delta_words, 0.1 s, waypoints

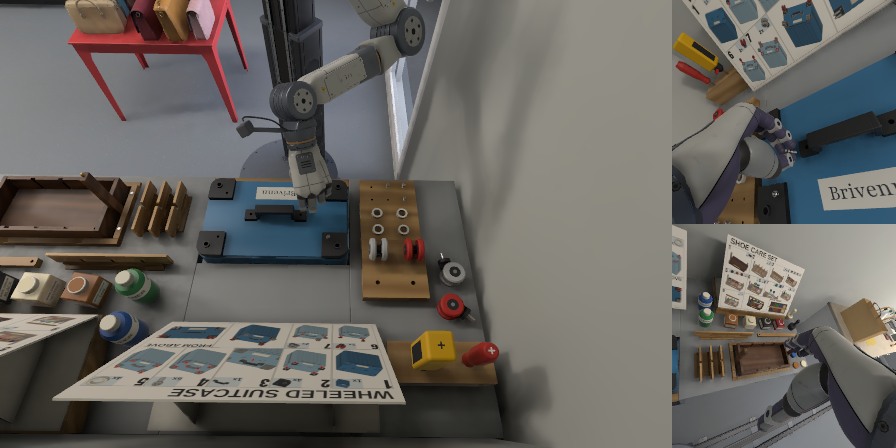R -430 258 571, 0 100 0, -63 0 -78, 96, tips 15 -12 123, 21 106 124, 4 106 125, -13 107 122, -28 104 102. L -58 650 416, 4 100 1, -24 0 97, 1, tips 15 -38 124, 24 -55 125, 6 -54 125, -10 -41 63, -21 -40 57. Base. Camera 723, 1 87 49, 100 -1 0

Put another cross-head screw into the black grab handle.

R right 0 L left 7 down 2 near 3 tipaway 0 close 1t500497499i501501500m500502499r500501501l500500500 B500500500
